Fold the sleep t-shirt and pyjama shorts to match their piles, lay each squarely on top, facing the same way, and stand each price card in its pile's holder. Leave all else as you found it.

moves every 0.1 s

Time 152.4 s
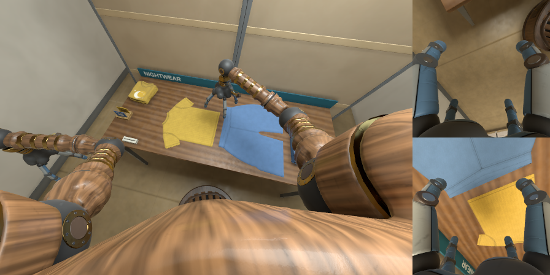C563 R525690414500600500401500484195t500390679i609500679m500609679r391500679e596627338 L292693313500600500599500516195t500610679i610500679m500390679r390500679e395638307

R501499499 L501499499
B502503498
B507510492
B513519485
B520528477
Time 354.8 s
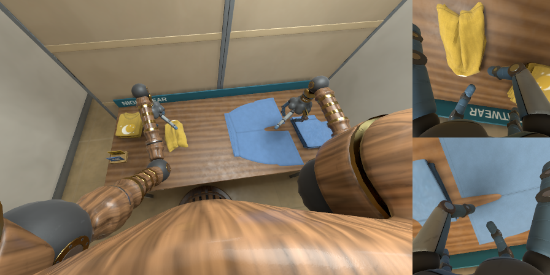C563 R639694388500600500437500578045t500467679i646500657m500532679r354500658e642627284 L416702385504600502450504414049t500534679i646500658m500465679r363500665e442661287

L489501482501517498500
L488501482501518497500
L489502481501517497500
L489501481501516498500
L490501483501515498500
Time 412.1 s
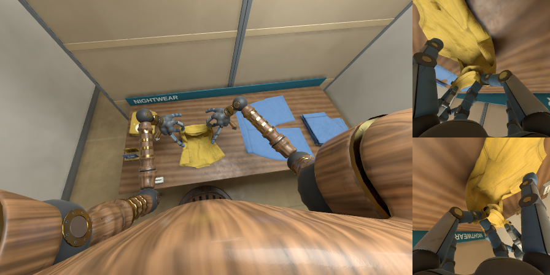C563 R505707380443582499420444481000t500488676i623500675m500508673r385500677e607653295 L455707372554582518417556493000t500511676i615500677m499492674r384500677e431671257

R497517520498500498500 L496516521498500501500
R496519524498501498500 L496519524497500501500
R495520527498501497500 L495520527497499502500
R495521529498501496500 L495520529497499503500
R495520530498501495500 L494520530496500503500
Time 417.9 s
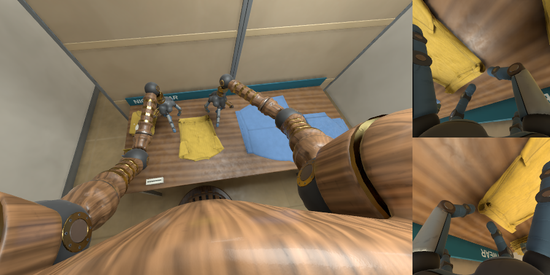C563 R512714417476597496404475484046t500467679i646500657m500533679r354500657e592629337 L438714406524597504405525483046t500533679i644500659m500468679r354500657e418653298

R502497487500499500500 L501496498501495501500
R501497486500499500500 L501496498501494501500t500501500m500498500
R502498485500499501500 L502497498501494500500t500501500
R501498484500498501500 L502496499501494500500t500502500m500498500
R501498482500498501500e508503493 L502496499500492500500
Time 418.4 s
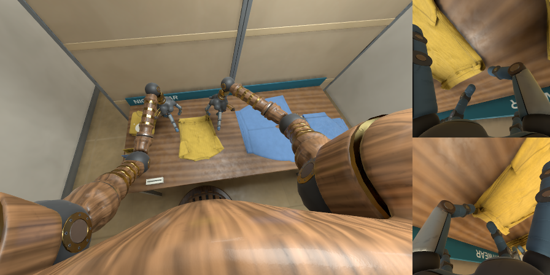C563 R513713409475597496405474481046t500467679i646500657m500533679r354500657e597632333 L439713406523597509407524472050t500535679i644500659m500465679r354500657e419655296

R500497480500498501500 L503496498501491500500t500502500m500498500
R501497478500498501500 L504496498501491500500
R500497475500498501500 L505496498501490500500t500502500m500498500
R499498473500497502500 L505496498501488500500
R499499471500497502500 L505497498502487500500t500502500m500497500
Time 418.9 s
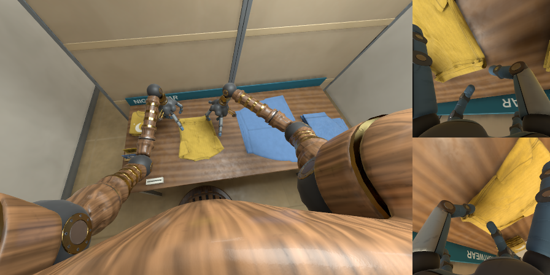C563 R513713396472596496407472477046t500467679i646500657m500533679r354500657e603637324 L441711406520597515415525453055t500537679i644500659m500463679r354500657e422657292

R498498470500497501500e510507485 L506496498502486500500
R495498468500496501500e509506485 L508497497501485500500t500503500m500497500
R494499467500496502500e508507484 L508497498502484501500
R493499466500497502500 L509498498502484501500t500503500m500497500
R489499464500497502500 L510499497502483500500t500502500
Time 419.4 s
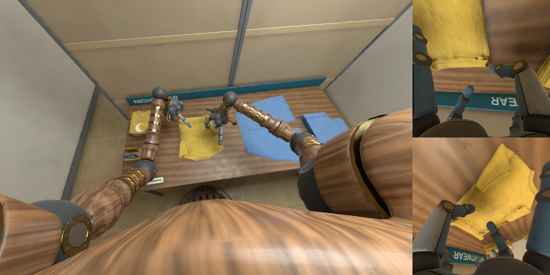C563 R510712379469595496409469471046t500467679i646500657m500533679r354500657e609641313 L446710406513596523433526431062t500541679i644500659m500459679r354500657e426661288

R485500462500497502500 L510498498502482500500t500503500m500497500
R480502459500497503500 L511500497503482499500
R476502456500497503500 L514501498504483498500t500503500m500497500
R475502455500498502500 L516502497505483497500
R474503456500498502500 L518502497505483497500t500502500m500497500
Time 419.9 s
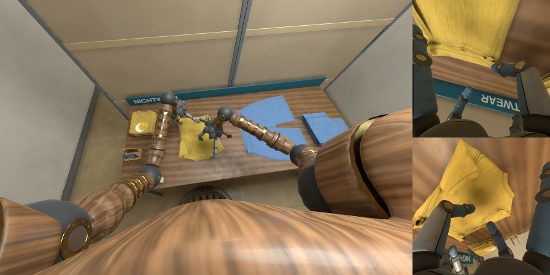C563 R498713356465594495412465467046t500467679i646500657m500533679r352498655e609648302 L453710405507594533461533414070t500545679i644502660m500456679r354500657e432664282

R475505460500497503500 L518504497505484498500
R473506460500496503500r502504502 L521504498505483497500t500502500i503496498m500497500
R477507467500495502500r504504503 L520505497504483497500i505497495m500498500
R482506473499496502500r501501501 L516506498504485497500t500502500i503499497m500498500
R486506479499497502500r499500499 L514507498504486498500
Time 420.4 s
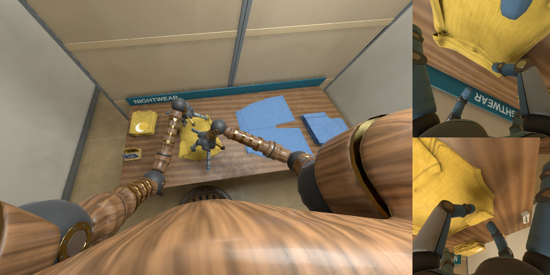C563 R486716339460592494416461463046t500467679i646500657m500533679r356500660e607653296 L463713405500591541489541409075t500547679i645500658m500452679r354500657e436666277

R489506484500498502500 L511508498503487498500t500502500m500498500
R493505490500498501500r498500498 L509508498503488498500
R496506494500498501500r498500498 L507507498503489498500t500502500
R498508497 L504506498503491498500
R500510499 L502507498503493499500
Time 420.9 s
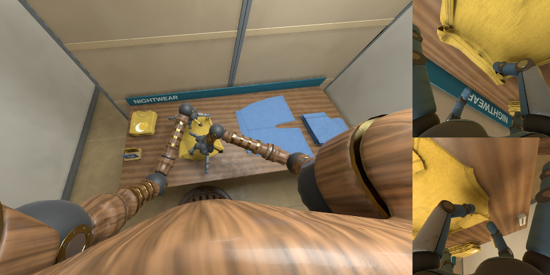C563 R483721335459591493418459461046t500467679i646500657m500533679r356500659e606654295 L467718405494589545510546412079t500550679i646500658m500451679r354500657e439667274

R500512499 L501508498502495499500
R499514499 L500509499501497499500
R499515499 L498512500
R500514499e497503496 L499515499
R500512499 L499516499
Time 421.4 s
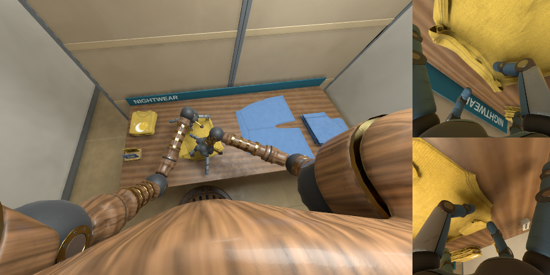C563 R483729335458591493418459461046t500467679i646500657m500533679r356500659e605655293 L467725405493588546514547413079t500550679i646500658m500451679r354500657e440667273

R499511498 L500515499
R499507498 L499509498
hold
hold
L500499499
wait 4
L500499499
hold
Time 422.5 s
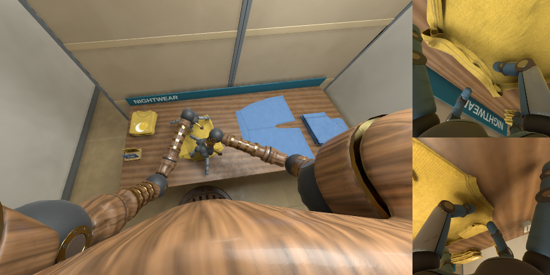C563 R483731335459591493418459461046t500467679i646500657m500533679r356500659e605655293 L467729405493588546514547413079t500550679i646500658m500451679r354500657e440667273

hold
hold
R500501499 L499500499
R500502499 L499502499
R499504499 L499504499
R499505499 L500505499
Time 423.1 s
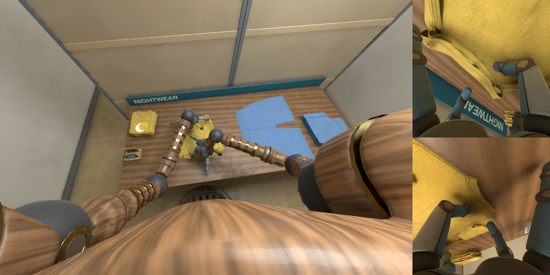C563 R483733335459591493418459461046t500467679i646500657m500533679r356500659e605655293 L467730405493588546514547413079t500550679i646500658m500451679r354500657e440667273

R499505499 L500504499
R499503499 L499502499
R500501499 L499501499
hold
hold
R499500499 L499499501
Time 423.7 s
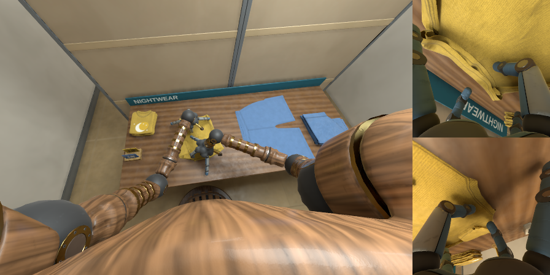C563 R483734335459591493418459461044t500468678i646500657m500533679r356500659e604655293 L467731405493588546514547413079t500550679i646500658m500451679r354500657e440667273

Rt500498501 L499499503
L499499505
L498499507
Rt500497501 L497499509
L497500510
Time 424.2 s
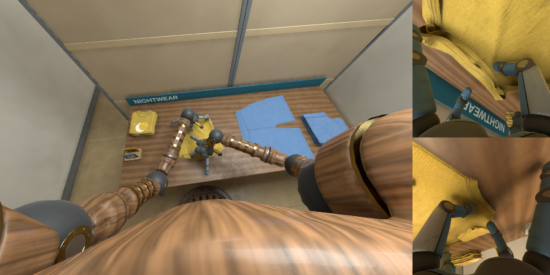C563 R483734335459591493418459461045t500468678i646500657m500533679r356500659e604656293 L466731409493588546514547413079t500550679i646500658m500451679r354500657e440666277

L497499512
L497499513
L497499512
Rt500497502 L498499512
L498499510t500499500
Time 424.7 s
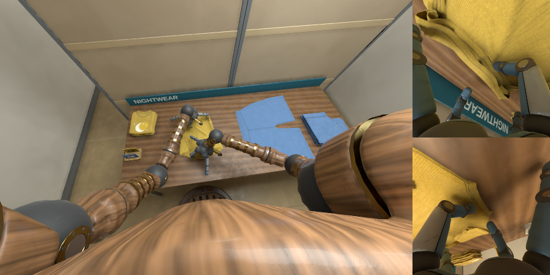C563 R483734335459591493418459461045t500468678i646500657m500533679r356500659e604656293 L465731416493589546514546412080t500551679i646500658m500451679r354500657e440663284

Rt500496502 L498499508
L498500506t500498500
L498500504t500497500
hold
Rt500496501
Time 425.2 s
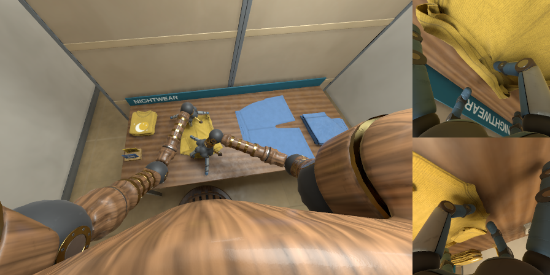C563 R483734335459591493418459460046t500467679i646500657m500533679r356500659e604655293 L465731419493589545514546412080t500551679i646500658m500451679r354500657e440662287

Lt500496499
hold
Lt500496499
L498499502t500496499
L498498503
L498498505t500496499
L498499506
L498499507t500495499
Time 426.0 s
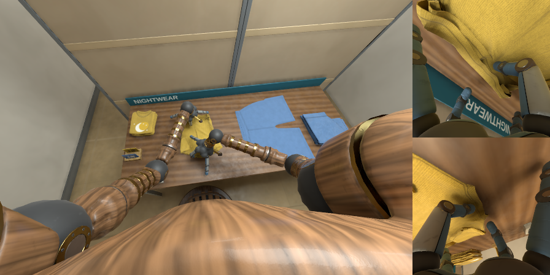C563 R483734335459591493418460460046t500467679i646500657m500533679r356500659e604655293 L465731421493589545514546412080t500551679i646500658m500451679r354500657e440661289

L498499509
L498499511
L497498511
L498499509t500495499
L498499508
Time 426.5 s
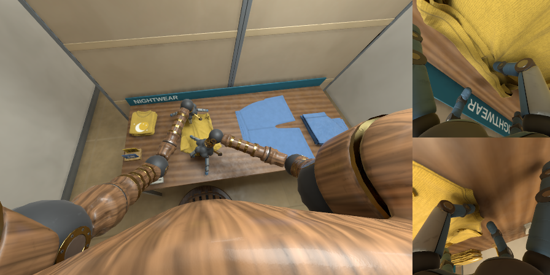C563 R483734335459591493418460460046t500467679i646500657m500533679r356500659e604655293 L464731425493589545514546412080t500550679i646500658m500451679r354500657e440658293

L498498506
L498499505
Rt500498501 Lt500493498
hold
hold
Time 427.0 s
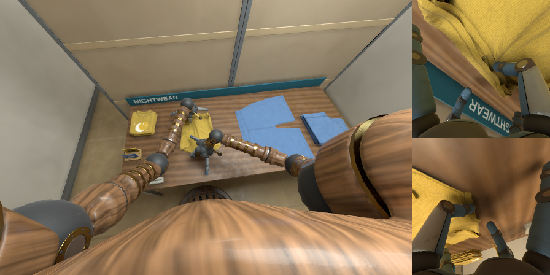C563 R483734335459591494418460460046t500467679i646500657m500533679r356500659e604655293 L464731427493589545514546412078t500549679i646500658m500451679r354500657e440657295

hold
Lt500502501
Lt500505501
hold
L499499498
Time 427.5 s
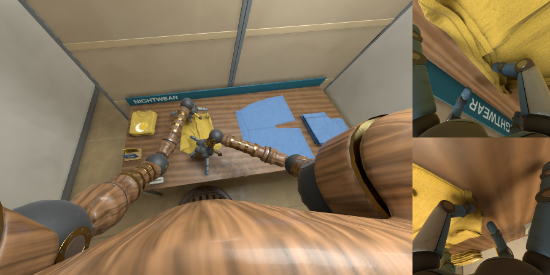C563 R483734335459591493418460460046t500467679i646500657m500533679r356500659e604655293 L464731428493588546514547413078t500548678i646500658m500451679r354500657e440657295

hold
Rt500498502
Lt500501501
hold
R499500499t500497501 L500497498
R499497499 L500492495
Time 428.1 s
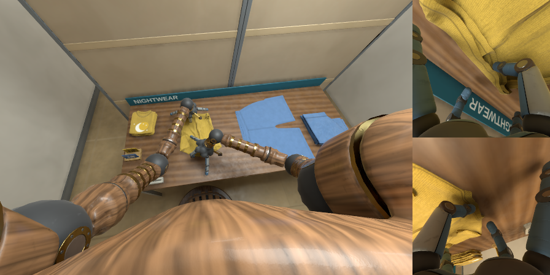C563 R483734335459591493417460461046t500467680i646500657m500533679r356500659e604655293 L464730427493588546514547413079t500549679i646500658m500451679r354500657e440657295

R499494499 L501488492
R499493499t500499500 L501487491
R499492498t500501499 L500486491
R499491498t500502499 L498486492499502501500
R499491499 L496487492498505501500t500499499m500501500
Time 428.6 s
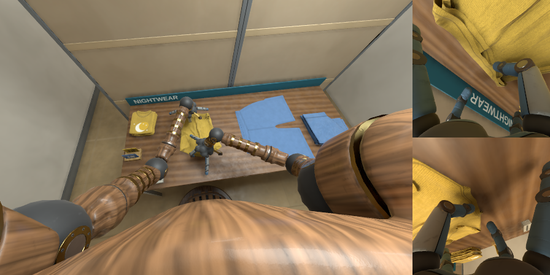C563 R483729335459591493418459461046t500467679i646500657m500533679r356500659e605655293 L464723423493589546511546412079t500550679i646500658m500451679r354500657e440660290

R499492499e499501499 L494486491497507501500
R500492500 L492484490497508501500t500498500
R502491500500501499500 L489483489497509501500t500493498i497500502m500509497r502500502
R505491501500502498500 L487484487496510501500t500497500i500501500m500503500r501500500
R508491504500502498500 L485485485495511501500t500494498i498500501m500510497r501500501
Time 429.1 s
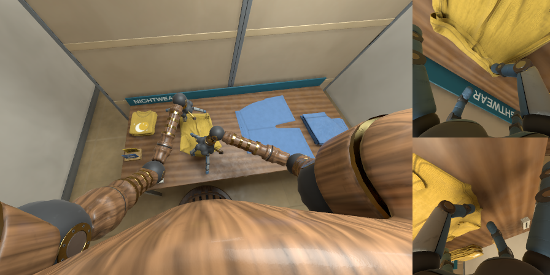C563 R485725336460591494416461462046t500467679i646500657m500533679r356500659e606654293 L459715417499591541494541409069t500544678i645500658m500456678r356500660e436662287

R511491506500502497500 L484487484495512501500t500502501i502500499m500498501r499500499
R515491508499502497500 L484492484495513501500t500498500i501500500m500503500e488501498
R517491509499502497500 L486496482496515501500t500491498i495500504m500512497r501500501
R520492510499503497500 L487498480497516501500t500498501i499500500m500500501r498500498
R520493511500503497500 L487499478497516500500t500496499i499500501m500506499r499500499
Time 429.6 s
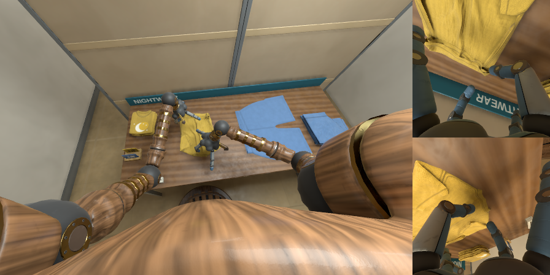C563 R495720341465593494412465467046t500467679i646500657m500533679r356500659e611651295 L452712407508594533468534412057t500539678i642500660m500463677r357500660e431664282

R520494511500502497500e507495500 L488499477497517500500t500503502i504500497m500495503r497500497
R518495510499503497500t500501500m500499500 L489500475497517500500t500497499i501500499m500504499r498500498
R518496510499503497500 L489500475497517500500t500502501i501500499m500497501r497500497
R518496512500503497500 L490500474497518501500t500501500m500500501
R518496512500503497500 L492499474497518501500t500493498i498500502m500510497r498500498
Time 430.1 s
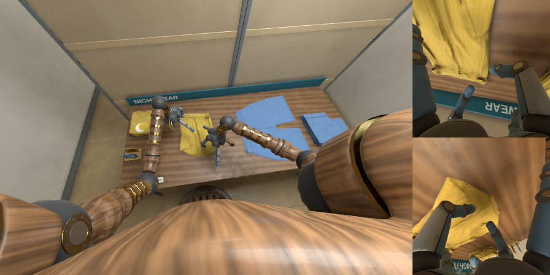C563 R506718348469595495409469472044t500468679i646500657m500532679r356500659e615648295 L446712393517596524439530426058t500540678i646500658m500462678r358500661e429667275

R517496512499503497500 L493499474497517500500t500498501i501500499m500502501r496500496
R516497512499504498500 L495500474497517500500t500498501
R516498511500504498500t500501500m500499500 L496500475498516500500t500499502m500498502
R516498511500503497500 L498500475498515500500t500495498i498500502m500508497r497500497
R514498511500502497500 L499500476498515501500t500499500i500499500m500501500r495500496
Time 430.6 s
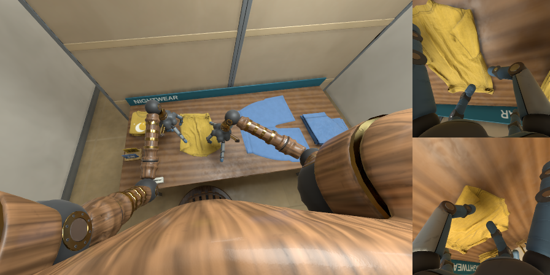C563 R515717355473596496406473478043t500469679i646500657m500531679r356500659e618646296 L445712379523596515419527448045t500533678i645500658m500469677r359500662e429669268

R512499510499502498500 L500502478499514501500t500497499i499500501m500504499r496500496
R511500509499502499500 L501503479499513501500t500492497i495500504m500510496r499500499
R510500509500502499500 L501504479499512501500t500499501i501500499m500499501r496500496
R509499508 L502504480500510501500t500497499i499500501m500505498r497500497
R508499507500501499500 L503504481500509500500t500504502i503500497m500494503r494500495
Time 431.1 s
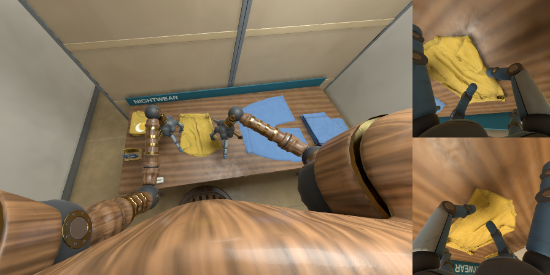C563 R521717360475597496405475481042t500469679i646500657m500531679r356500659e620644298 L446714368524597509409525468037t500530677i644500659m500473676r360500663e431671261

R507499507500502499500 L503504483499508500500t500500501i501500499m500500501
R506499507 L502504485499508500500t500497499i496500503m500504499r498500498
R505499506 L502503487500507500500t500501501i501500499m500498501r497500497
R504499504500501500500 L502503488500506501500t500501501
R503499503 L502502489500505501500
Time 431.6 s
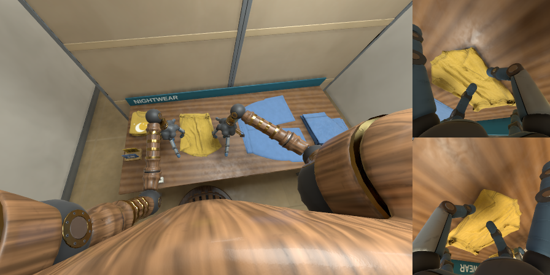C563 R524717364475597496405475484042t500469679i646500657m500531679r356500659e620643299 L447716360524597505405524480041t500531679i645500658m500471678r358500661e433672255

R503499504500501499500 L502502490500505500500m500498501r495500496
R503499503 L502502491500504500500
hold
Lr499500499
R499500499
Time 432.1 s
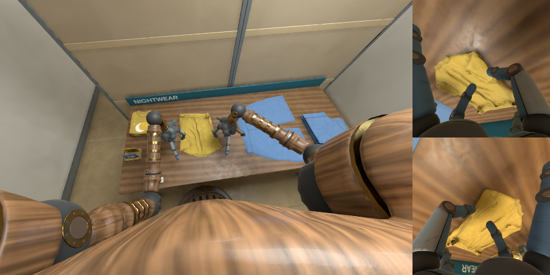C563 R525717365476597496404476484042t500469679i646500657m500531679r356500659e620642299 L448717358524597504404524485042t500531679i645500658m500469679r354500658e434672253

hold
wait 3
R498499499
hold
hold
R495499496501501499500
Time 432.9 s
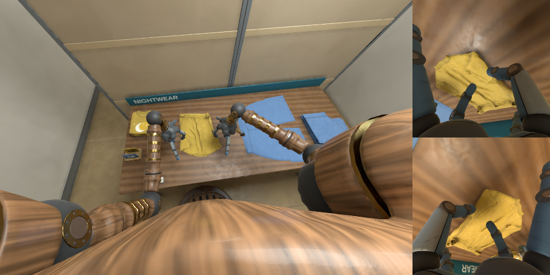C563 R525717365476597496404476484042t500469679i646500657m500531679r356500659e620642300 L448717358524597504404524484042t500531679i645500658m500469679r354500658e434672253

R490499493501501497500t500501500m500499500r498500498
R485501491501501495500r497500497
R481502490501501494500r498500498
R478504488501502493500t500501500m500499500r497500497
R477508487501503492500t500502500m500498500r498500498
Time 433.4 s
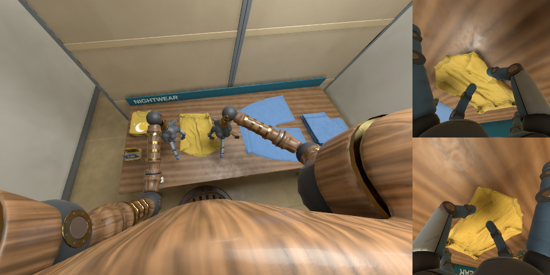C563 R517719361485599498402485487040t500470679i646500657m500530679r357500660e614645304 L448717358524597504404524484042t500531679i645500658m500469679r354500658e434672253

R478512488501503490500t500504498i499500501m500495498r498500498
R481514490501503489500t500502500i500500501m500498500
R486515493502503490500t500504498i499500501m500496498
R492515495502502492500t500506497i495500504m500491496r501500500
R497515497501501495500t500499501i500500499m500501501r495500496
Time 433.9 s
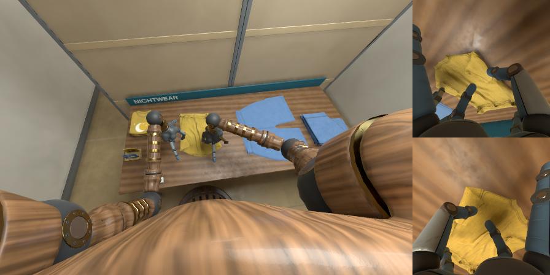C563 R510727357503600500400503492029t500475677i643500660m500524677r359500662e600649310 L448717358524597504404524484042t500531679i645500658m500469679r354500658e435672253

R499515498i504500496r495500496
R500514499t500496502i503500497r497500497
R500510499r497500497
R500505499i503500497r498500498
R500501499i507500494
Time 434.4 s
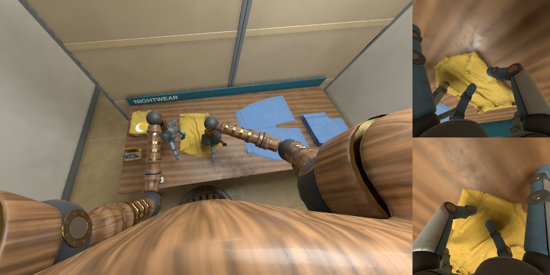C563 R509733357505600500400505493035t500472679i638500664m500528679r355500659e598650310 L448717358524597504404524484042t500531679i645500658m500469679r354500658e434672253

hold
hold
R500501499i504500496
R500503499
R500505499
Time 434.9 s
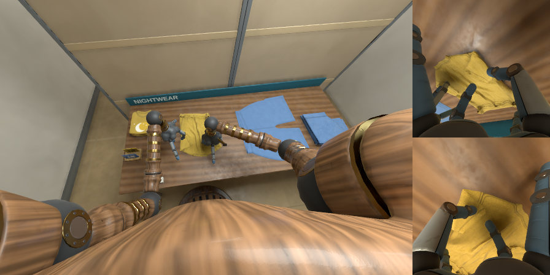C563 R509734357504600500400505493035t500472679i643500660m500528679r354500658e598650310 L448717358524597504404524484042t500531679i645500658m500469679r354500658e434672253

R500507499i504500496
R500506499i503500497
R499504499
hold
Ri503500497
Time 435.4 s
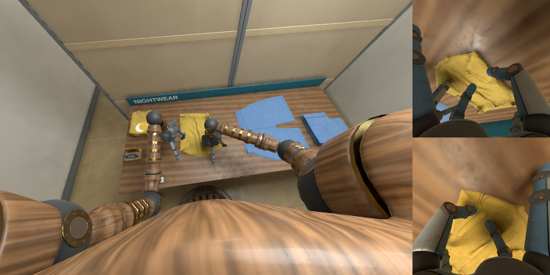C563 R509737357504600500400504493034t500472679i641500662m500527678r354500658e598651310 L448717358524597504404524484042t500531679i645500658m500469679r354500658e434672253

Rm500502501
Ri503500497
Ri503500497
R501501499500500502500t500499500i503500497
R501501499500500504500t500501500i506500495m500500501
R502500499t500506498i505500496m500492497r502500502
Rt500514494i501500499m500480490r507500506
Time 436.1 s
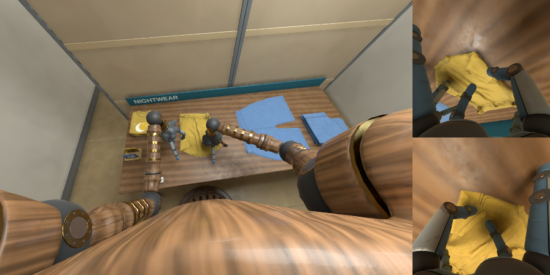C563 R509737357501600500400501493032t500474678i643500661m500526678r354500658e600651308 L448717358524597504404524484042t500531679i645500658m500469679r354500658e434672254

R501501500t500522488i495500504m500468480
R502500500t500522486i491500507m500469478r508500506
R502499499t500515491i492500506m500480486r508500506
R502499499i492500506m500483489r508500506
R502499499i492500505m500483488r508500505
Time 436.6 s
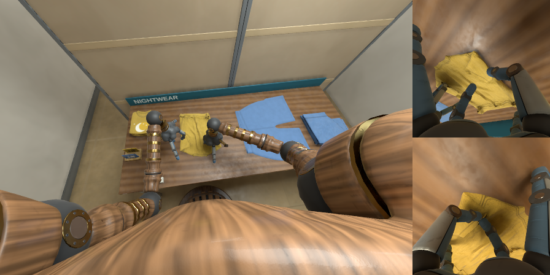C563 R510737357501600500400501493000t500488672i634500668m500506668r366500667e600651308 L448717358524597504404524484042t500531679i645500658m500469679r354500658e434672253

R502499499t500515491i492500505m500481487r508500505
R502500499t500517490i494500504m500480487r508500505
R502500499t500518490i493500504m500480487r508500505
R502499499t500517490i495500503m500481488r508500504
R502499500t500516491i497500501m500483490
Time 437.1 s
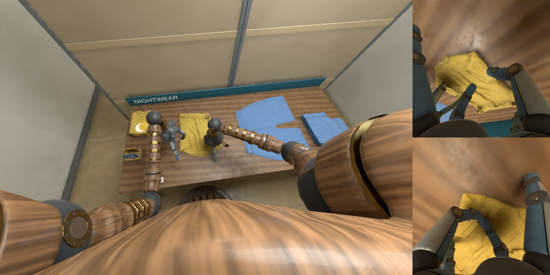C563 R512737357501600500400501493000t500488675i623500674m500506670r378500675e601650307 L448717358524597504404524484042t500531679i645500658m500469679r354500658e434672253

R502499500500500501500t500514492i498500501m500485492r504500502
R502499499t500516490m500482489r504500501
R502500499t500521485i497500501m500475481r503500501
R502500499t500522484i498500501m500474479
Rt500522484i498500501m500473479
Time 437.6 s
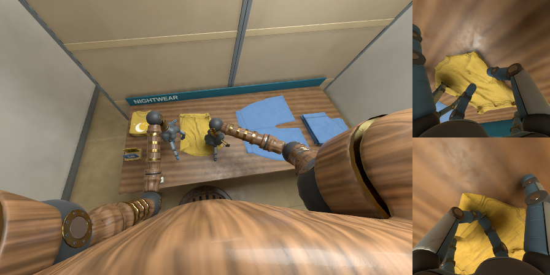C563 R513737357500600500400500492000t500489676i619500676m500506672r384500677e603650307 L448717358524597504404524484042t500531679i645500658m500469679r354500658e434672253

R501500499i497500501
R502500499i498500501
R502499499i498500500
R501499499i498500500
hold
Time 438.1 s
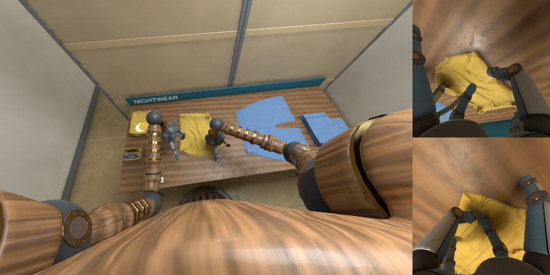C563 R514737357500600500400500493000t500488676i616500677m500506673r384500677e603650306 L448717358524597504404524484042t500531679i645500658m500469679r354500658e434672253

hold
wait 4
R500498499500500501500e499502498 L504500499500499501500
R501496499e501502497 L510500499499498502500
R502494499499500502500 L514500499499497503500
R502492499499500503500 L517500499499496504500t500499500
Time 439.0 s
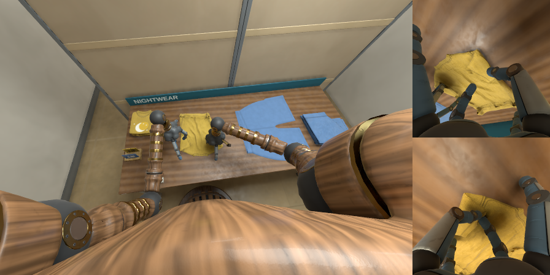C563 R514735357498600500400498492000t500488676i615500677m500506673r384500677e604650305 L452717358521598504404521481042t500531679i645500658m500469679r354500658e435672254

R503491499500500503500 L521502499499495505500m500501500
R504491498500500504500 L523504499499494506500
R504491498499500505500 L522506499498493507500
R505491499499499505500 L521507499498492507500
R506491499499499505500 L517509499498492507500t500496498i499500501m500505498r501500501
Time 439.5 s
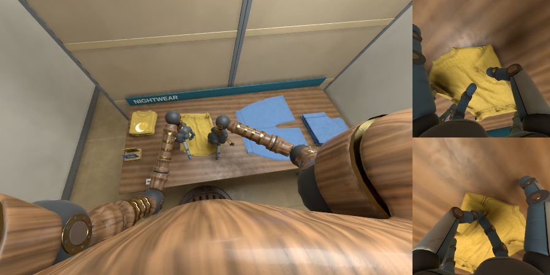C563 R516731357490599499401490492000t500488676i615500677m500506673r384500677e610648302 L463720358509600502405509469041t500530679i645500658m500470679r354500658e436672257

R506492499499499505500 L513511499498492507500t500499500i501500500m501500500r500500499
R506493500499499504500 L507513499498494506500m500500501r500500499
R505494499499499504500 L503514499499496504500r499500499
R504496499500499504500 L500515499
R504497499500499503500 L499516499
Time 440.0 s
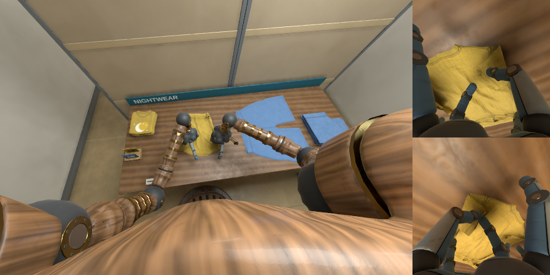C563 R519728357482598497402481490000t500488676i615500677m500506673r384500677e616646298 L467728358499600499409499459039t500529679i646500657m500471679r353500657e437671259

R504498499 L498515499
R502499499500500501500 L499512499
R500499500500500501500
L499501499
R500499499
